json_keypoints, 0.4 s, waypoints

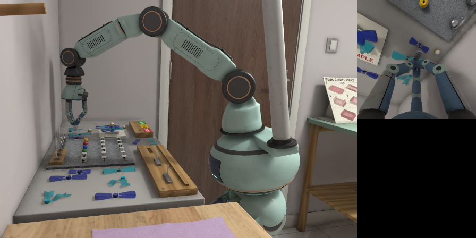R 572 -168 64, 1 0 -100, 99 13 1, 0, tips 0 -7 146, 6 4 146, -9 5 146. Base. Camera 333 1022 314, -15 -97 -19, -99 14 4
{"arm": {"points": [571.2, -167.7, 183.9, 561.8, -169.1, 63.8, 582.1, -166.4, 63.9], "thumb": [0.0, -7.4, 146.4], "index": [6.1, 3.8, 146.4], "middle": [-8.7, 5.1, 146.3]}, "base": [0.0, 0.0, 0.000]}

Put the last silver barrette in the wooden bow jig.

{"arm": {"points": [570.8, -167.2, 186.4, 561.7, -168.5, 66.3, 581.5, -165.9, 66.4], "thumb": [0.0, -5.4, 145.6], "index": [3.5, 3.4, 145.0], "middle": [-5.7, 3.7, 144.8]}, "base": [-0.2, 0.0, 0.000]}
